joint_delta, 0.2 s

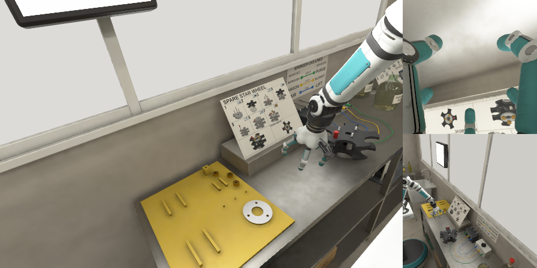R joints 25 10 131 1 21 -37, 482 -193 981, 28 -13 -95, 94 21 25, 119, tips 0 -68 147, 64 -21 147, 40 55 147, -39 54 147, -64 -21 147. Torso joints 701. Base. Camera 105 424 1489, 78 -39 -48, -52 -84 -16

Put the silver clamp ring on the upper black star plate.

R453485530512490445501t500500500i500500500m500500500r500500500l499500500 B500500500
